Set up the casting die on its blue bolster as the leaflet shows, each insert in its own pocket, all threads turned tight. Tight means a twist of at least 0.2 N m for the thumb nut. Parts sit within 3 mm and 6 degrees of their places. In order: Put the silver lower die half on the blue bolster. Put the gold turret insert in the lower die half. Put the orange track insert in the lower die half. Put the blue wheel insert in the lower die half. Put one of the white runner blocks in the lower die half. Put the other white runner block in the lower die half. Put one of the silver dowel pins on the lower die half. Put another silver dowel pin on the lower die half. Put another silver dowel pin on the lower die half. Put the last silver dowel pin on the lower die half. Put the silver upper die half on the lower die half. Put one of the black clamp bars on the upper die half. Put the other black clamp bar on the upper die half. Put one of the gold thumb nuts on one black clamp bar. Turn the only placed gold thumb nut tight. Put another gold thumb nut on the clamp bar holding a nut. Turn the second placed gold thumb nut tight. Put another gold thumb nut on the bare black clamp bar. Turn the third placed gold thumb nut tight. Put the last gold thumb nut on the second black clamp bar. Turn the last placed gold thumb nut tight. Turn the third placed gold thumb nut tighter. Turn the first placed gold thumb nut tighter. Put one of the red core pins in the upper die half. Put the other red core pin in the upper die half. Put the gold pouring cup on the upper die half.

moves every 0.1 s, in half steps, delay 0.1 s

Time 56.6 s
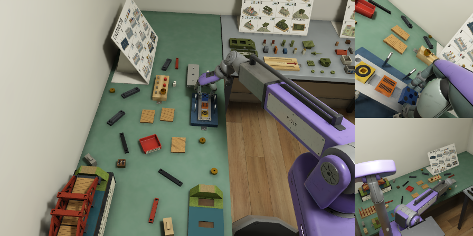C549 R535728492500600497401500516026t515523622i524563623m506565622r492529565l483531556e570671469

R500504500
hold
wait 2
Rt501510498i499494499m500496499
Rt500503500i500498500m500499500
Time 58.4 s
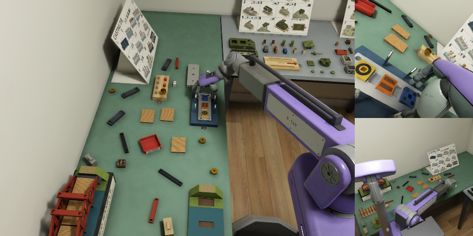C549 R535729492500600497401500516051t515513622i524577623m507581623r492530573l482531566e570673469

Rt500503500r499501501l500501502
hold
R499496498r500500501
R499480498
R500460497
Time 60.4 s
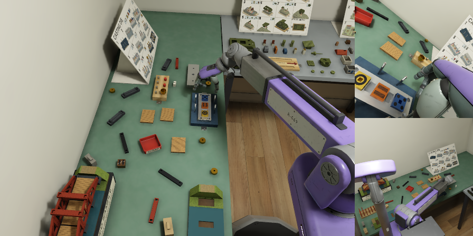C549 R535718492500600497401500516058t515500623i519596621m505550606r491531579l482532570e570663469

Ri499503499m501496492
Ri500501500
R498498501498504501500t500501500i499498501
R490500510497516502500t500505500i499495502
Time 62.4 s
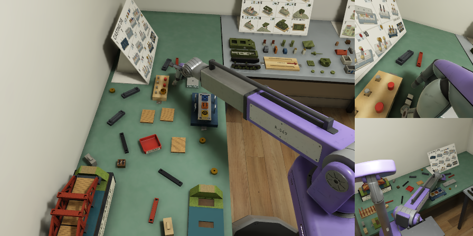C549 R501729522459591507517500599023t515517622i515574623m506536586r491531578l482532570e533679470

Rt500504500i500499500m500500501
Rt500501500
R502506499t500504499i500494499m500499499r500499499l501500499
R500518497500500497500t500502500i499500500m499500500r500499500l501500500
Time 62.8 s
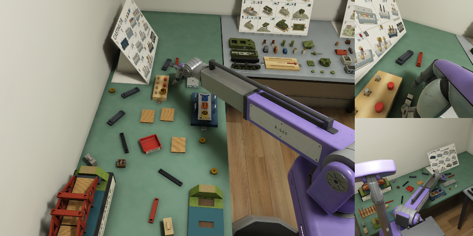C549 R501730522459591507517500599019t515520622i515573623m506536587r491531578l481532571e533679469

R500526497t500504500i500497500m500500499r500500499
R499524498t501507499i501495500m500499497r500499497l501500498
R500516500t500499500i500502500m500500501r500501500l500501501
R502506499
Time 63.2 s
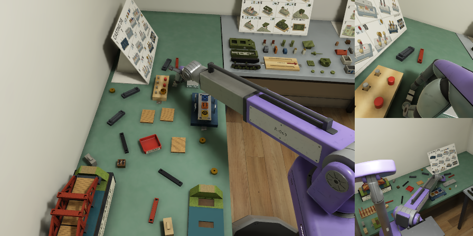C549 R501734522460591507517500599011t516526621i516568623m506536585r491531577l482532569e532682469

Rm500501502
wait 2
Rt500501500
Rt500505500i500497500
hold
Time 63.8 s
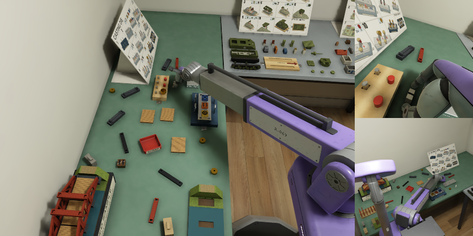C549 R501735521460591507517500599018t515522622i515573623m506536587r491532578l482533571e532683469

Ri500497500
Rt500503500i500497500
Rt500503500i500497500
Ri500496500
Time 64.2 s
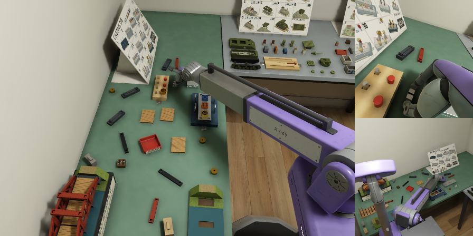C549 R501735521460591507517500599010t515527622i515569623m506536587r491532578l482533571e532683469

Rt500503501i500496500
Rt500503500i501496499
Rt500504500i501495499
Rt500501499i500501500
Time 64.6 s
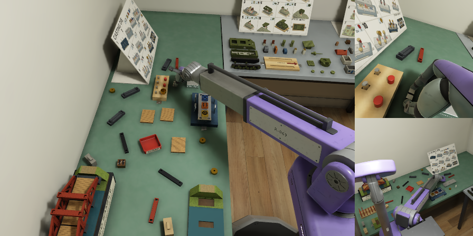C549 R501735521460591507517500599006t515530622i516565622m506536587r491532578l482533571e532683469

Rt500505498i500497500m500499498r500499498l501500499
Rt501509497i501492499m500498496r500499496l501499496
R499488498m500498496l502499496
R499474496i501491498m500498496r500499496l502499496
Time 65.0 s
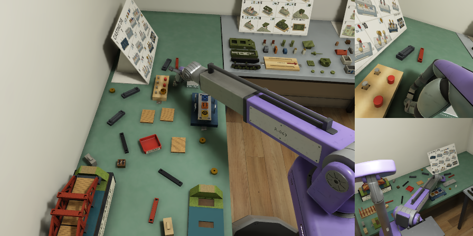C549 R501735521460591507517500599003t515532621i516564623m506535584r492531576l482532568e532683469

R497458485500496500500t501509498i501491498m500498496r500499496l502500496
R494450472500492500500m501498496r500499496l501499496
R488448444500486500500m501499496r500499496l501499496
R482454419500478500500m500499496r500499496l501499496
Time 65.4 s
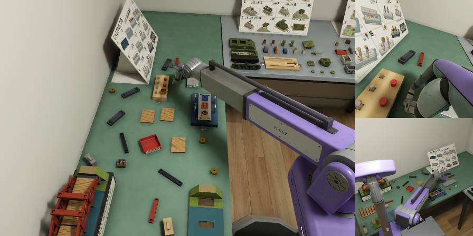C549 R500728519460592506514500599002t515531622i516564622m506533580r492530573l483531564e532678467

R476466396500472500500m500499496r500499496l501500496
R472474381500466500500m500499496r500499496
R472484374498464501500m500499496r500499496l500500498
R470488373498464501500
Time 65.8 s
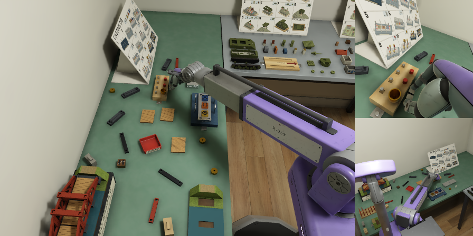C549 R495721497460592498494499600001t515531622i516564622m507532575r492529568l484531558e534671453

R473490386498468501500m500500497r500500496l500500499
R475492399498470501500
R481494420498476501500
R484496435500482500500m500501498r500500497
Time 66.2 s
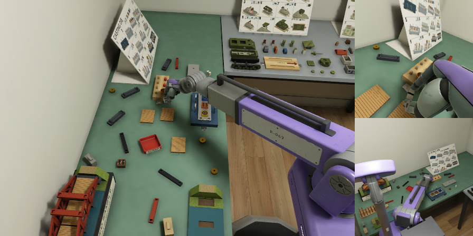C549 R490719476461592490474499596001t515531622i516564622m507532572r492529565l483530557e535669437

R491496462500490500500
hold
R499498498497498500500
hold
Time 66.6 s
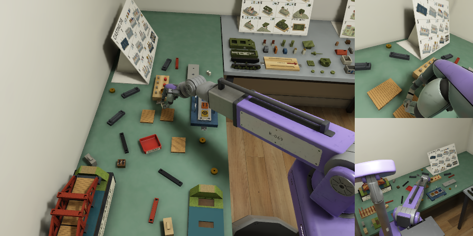C549 R488719469462592488468499595002t515531622i516564622m507533570r492528564l483530556e536669431

hold
hold
B499499500
B497495500
B495489500
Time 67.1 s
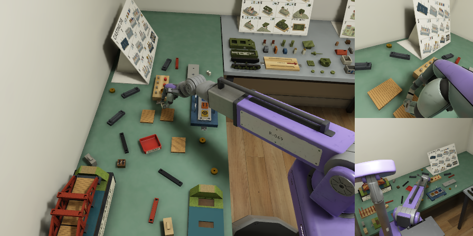C549 R488719469462592487468500595002t515531622i516564622m507533570r492528564l483530556e535668432

R503500500 B492483500
B489477500
B486471501
B483466501
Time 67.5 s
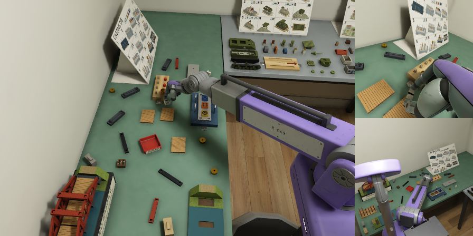C549 R492719475462592487468500595002t515531622i516564622m507533570r492528564l483530556e539668438

B480461501
B478456501
B476452501
B474449501
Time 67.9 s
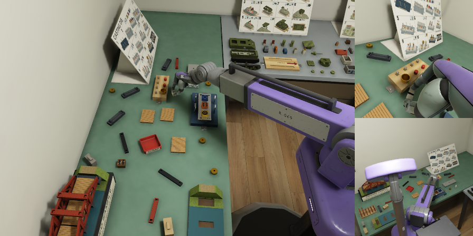C549 R501719491462592487467500594002t515531622i516564622m507533570r492528564l483530556e548668454

B472446501
B471443501
B470440501
B470439501
